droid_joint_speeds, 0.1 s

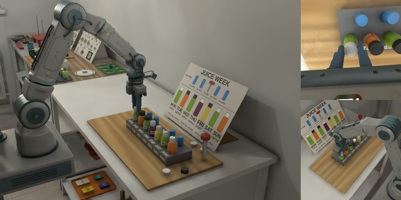R joints -3 23 2 111 -1 45 5, 520 37 957, 1 0 -100, 1 -100 0, 28. Torso joints 508. Base. Camera -107 -1207 1576, 45 80 -38, 87 -49 1

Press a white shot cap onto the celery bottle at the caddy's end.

[-0.01, 0.00, 0.00, -0.01, 0.00, 0.01, 0.01, 1.00, 0.002, 0.000, 0.000, 0.00]
